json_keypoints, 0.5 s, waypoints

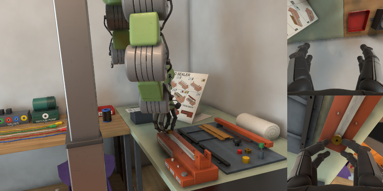R 247 152 72, 0 0 -100, -88 -47 0, 30, tips 18 -23 147, 18 23 147, -18 23 147, -18 -22 147. L 184 770 329, 5 25 -97, -99 12 -2, 126, tips 18 74 147, 18 -74 147, -18 -74 147, -18 74 147. Base. Camera -116 -852 472, 25 94 -22, 96 -27 -6
{"right": {"points": [247.7, 151.8, 191.6, 269.4, 163.4, 71.6, 225.4, 140.1, 71.7], "thumb": [18.4, -22.6, 146.7], "index": [18.4, 23.2, 146.7], "middle": [-18.4, 22.5, 146.8], "ring": [-18.4, -22.3, 146.5]}, "left": {"points": [178.3, 739.9, 444.7, 111.5, 779.3, 327.6, 256.4, 761.1, 329.9], "thumb": [18.4, 74.0, 146.6], "index": [18.4, -74.1, 146.5], "middle": [-18.4, -74.1, 146.5], "ring": [-18.4, 74.1, 146.5]}, "base": [0.0, 0.0, 0.000]}

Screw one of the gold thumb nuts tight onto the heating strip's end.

{"right": {"points": [246.3, 144.4, 191.6, 266.2, 155.0, 71.6, 225.8, 133.6, 71.6], "thumb": [18.4, -23.1, 146.6], "index": [18.4, 20.6, 146.0], "middle": [-18.4, 23.0, 147.0], "ring": [-18.4, -22.8, 146.7]}, "left": {"points": [179.1, 739.5, 444.2, 111.9, 779.5, 327.4, 256.9, 761.6, 329.3]}, "base": [0.0, -0.3, 0.000]}
